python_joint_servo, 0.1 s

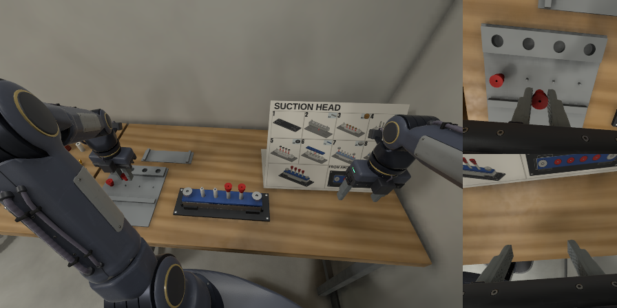R joints -24 20 -15 98 -16 67 -1, 441 -182 141, 0 0 -100, 30 -95 0, 79. L joints 23 11 -24 103 -12 53 -24, 308 504 64, 0 0 -100, 29 -96 0, 21. Torso joints 446. Base. Camera 46 29 632, 63 24 -74, 36 -93 0
right.servo_j([-0.423, 0.344, -0.260, 1.713, -0.281, 1.172, -0.009])
right.gripper.move(0.079)
left.servo_j([0.409, 0.185, -0.422, 1.794, -0.204, 0.926, -0.422])
left.gripper.move(0.021)
torso.move(0.446)
base.move(0.000, 0.000, 0.000)

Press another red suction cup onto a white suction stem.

left.servo_j([0.288, 0.086, -0.382, 1.870, -0.290, 0.989, -0.238])
left.gripper.move(0.000)
